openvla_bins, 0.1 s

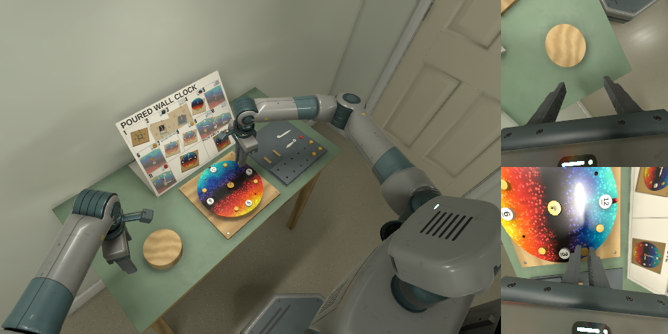R -38 -21 1151, -9 58 81, -49 -73 47, 14. L -326 232 820, -8 58 81, 36 78 -52, 80. Base. Camera 980, 8 -58 -81

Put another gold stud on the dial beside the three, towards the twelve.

128 129 130 128 128 128 13 128 128 128 128 128 128 159 128 128 128
